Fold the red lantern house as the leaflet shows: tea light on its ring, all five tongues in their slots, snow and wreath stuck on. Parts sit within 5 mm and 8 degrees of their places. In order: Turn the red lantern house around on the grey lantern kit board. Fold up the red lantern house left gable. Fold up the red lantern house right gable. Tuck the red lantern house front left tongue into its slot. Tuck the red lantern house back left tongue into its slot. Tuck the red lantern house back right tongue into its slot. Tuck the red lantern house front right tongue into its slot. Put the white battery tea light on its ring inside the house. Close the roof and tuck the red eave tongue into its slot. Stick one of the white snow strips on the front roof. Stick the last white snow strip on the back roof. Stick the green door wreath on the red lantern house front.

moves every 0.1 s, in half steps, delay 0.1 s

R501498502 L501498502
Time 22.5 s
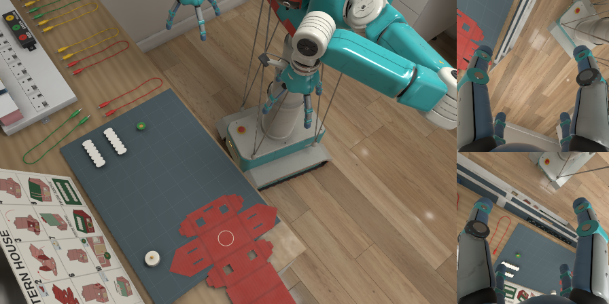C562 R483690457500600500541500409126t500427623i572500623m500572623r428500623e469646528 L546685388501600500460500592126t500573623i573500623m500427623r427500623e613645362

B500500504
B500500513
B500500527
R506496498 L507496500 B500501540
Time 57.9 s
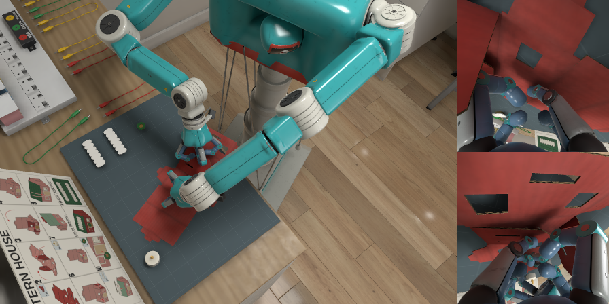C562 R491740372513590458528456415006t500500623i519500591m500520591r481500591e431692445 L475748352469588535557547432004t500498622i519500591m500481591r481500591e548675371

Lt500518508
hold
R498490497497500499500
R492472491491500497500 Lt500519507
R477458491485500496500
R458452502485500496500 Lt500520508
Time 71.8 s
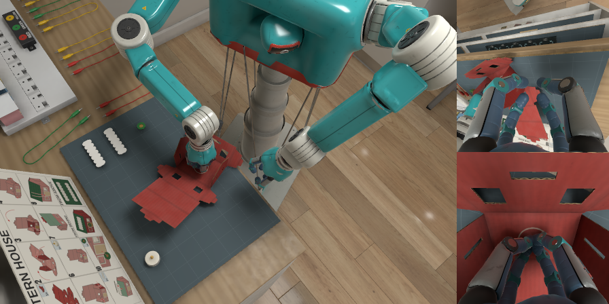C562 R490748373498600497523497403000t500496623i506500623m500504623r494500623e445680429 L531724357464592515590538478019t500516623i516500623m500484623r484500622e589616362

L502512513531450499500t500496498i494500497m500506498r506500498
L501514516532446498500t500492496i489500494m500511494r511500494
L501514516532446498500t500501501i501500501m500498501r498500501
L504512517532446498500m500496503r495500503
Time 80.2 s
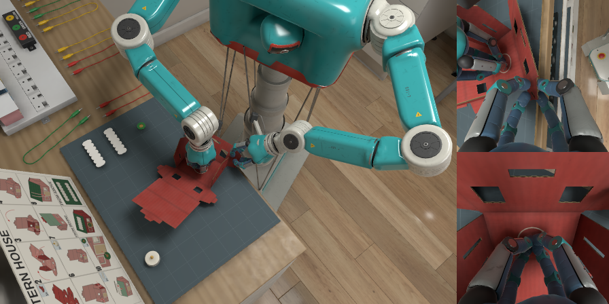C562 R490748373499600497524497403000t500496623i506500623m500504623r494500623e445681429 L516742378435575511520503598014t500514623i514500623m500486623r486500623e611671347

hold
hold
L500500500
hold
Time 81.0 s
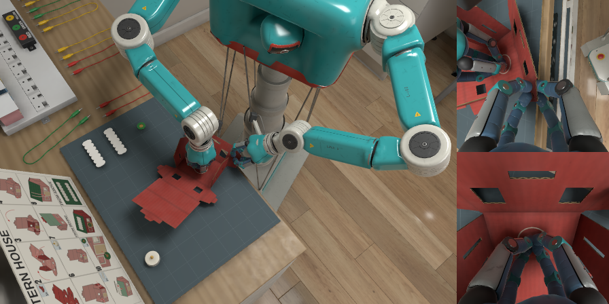C562 R490748373499600497524497403000t500496623i506500623m500504623r494500623e445681429 L516742378435575511520503598006t500510622i508500620m500490622r491500621e610671347

Lt500492496i490500495
Lt500494497i492500496m500511494r509500495
Lt500495497i493500496m500510495r508500496
Lt500496498i494500497m500508496r506500497
Lt500497498i496500497m500507496r505500497
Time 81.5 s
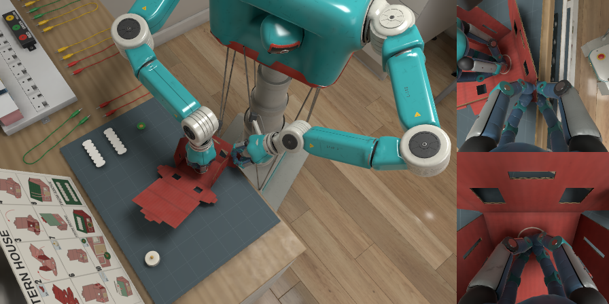C562 R490748373499600497524497403000t500496623i506500623m500504623r494500623e445681429 L516742378435575511520503598006t500510622i507500620m500491622r491500621e611671347

Li497500498
Lt500497499m500506497r504500498
Li497500499
Lt500496498i496500498r505500497
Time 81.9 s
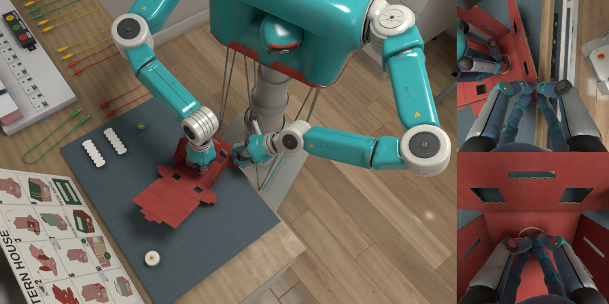C562 R490748373499600497524497403000t500496623i506500623m500504623r494500623e445681429 L516742379435575511520503598006t500510622i508500620m500491622r491500621e610671347

Lt500497498
Li498500499m500505497r504500498
Lt500498499m500504498r503500499
Lm500505498
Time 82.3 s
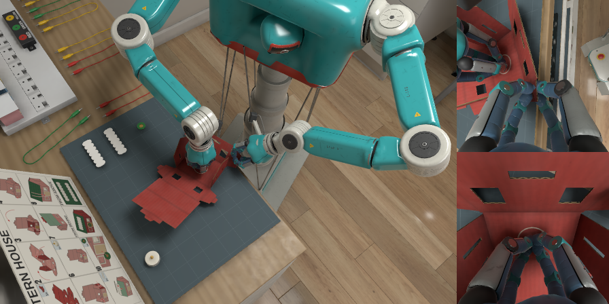C562 R490748373499600497524497403000t500496623i506500623m500504623r494500623e445681429 L516742379435575511520503598006t500510622i508500620m500490622r491500621e610671347

Lt500497498i497500498m500506497r505500497
hold
L503498498t500499499i499500499m500503498r502500499
L508500494t500500501i500500501m500499500r500500501
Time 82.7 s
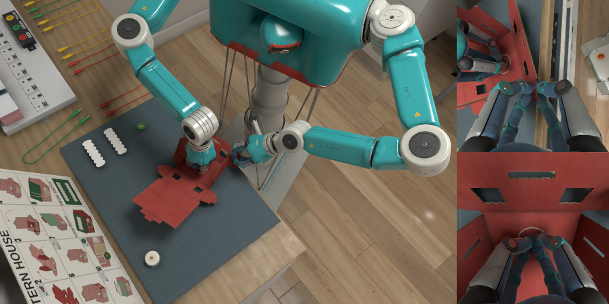C562 R490748373499600497524497403000t500496623i506500623m500504623r494500623e445681429 L516742378435575511520503598006t500510622i508500620m500490622r491500621e610671347

L513500494t500502500i501500500m500498500r498500500
R498522504 L516500494t500503500i503500500m500497500r497500500
L516498494t500504500i504500500m500496500r496500500
L512494499t500505500i506500500m500494500r494500500
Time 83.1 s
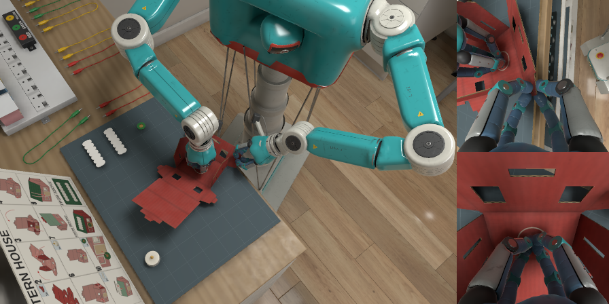C562 R490748373499600497524497403000t500496623i506500623m500504623r494500623e445681429 L518742378435575511520503598013t500514622i511500621m500488622r488500622e613670347

L511490502t500505501i507500502m500494501r494500501
L513484508i506500502
L520482508504496499500m500497501r497500501
L529482500511486498500t500501500i503500501
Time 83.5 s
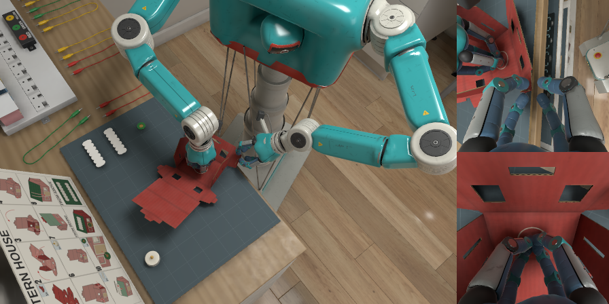C562 R490748373499600497524497403000t500496623i506500623m500504623r494500623e446681429 L521740379435575511520503598022t500518623i517500622m500482623r483500622e615669347

L536490488519478497500t500501500
L541502475527470494500e549488508
L533506473524474496500e537492509
L514504486e515496504
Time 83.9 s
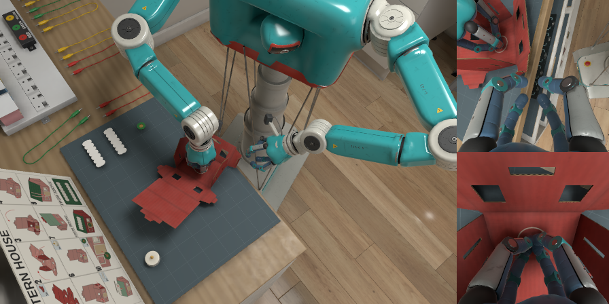C562 R490748373499600497524497403000t500496623i506500623m500504623r494500623e445681429 L529739376435575511502487599024t500519623i519500623m500481623r482500623e624668349

hold
hold
hold
L501498502492512503500
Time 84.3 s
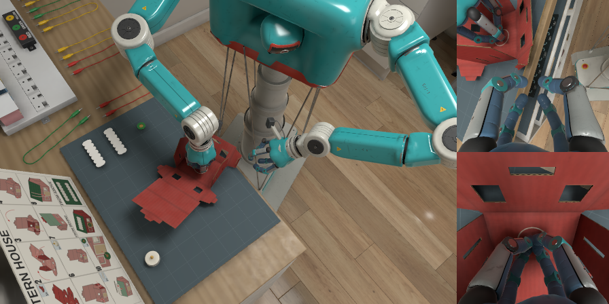C562 R490748373499600497524497403000t500496623i506500623m500504623r494500623e446681429 L530739375435575511500485599024t500519623i519500623m500481623r482500623e626667349

L503496505482528505500
L503496508474540508500
L504496509471550510500
L503494512469554511500
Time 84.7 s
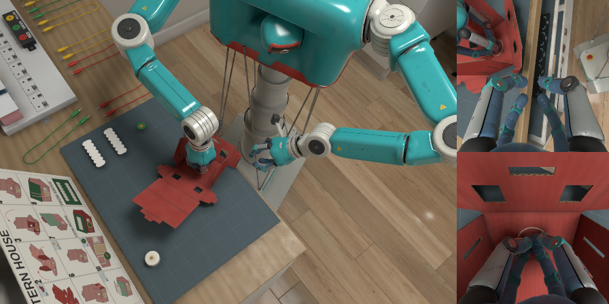C562 R490748373499600497524497403000t500496623i506500623m500504623r494500623e446681429 L530739377434574515522499598024t500519623i519500623m500481623r482500623e625664349

L503494512467554512500
L503494512467554512500
L503494512467554512500
L503494512467554512500
